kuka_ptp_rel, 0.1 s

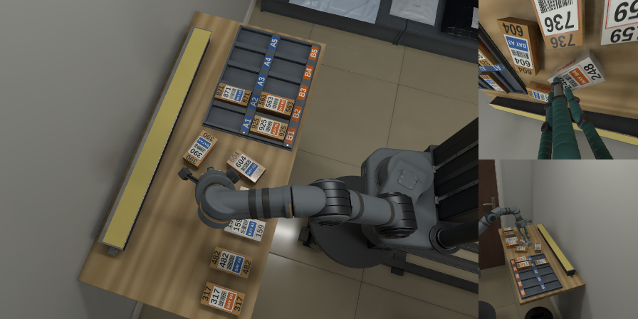R joints -64 56 42 56 -58 92 148, 627 67 -3, 17 -47 -87, -28 82 -50, 29. Torso joints 607. Camera 516 374 1028, 3 -34 -94, -99 -10 0

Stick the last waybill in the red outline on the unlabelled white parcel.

PTP_REL {A1 0.03, A2 0.00, A3 -0.12, A4 0.00, A5 0.01, A6 0.04, A7 -0.07}
GRIP(29.1)
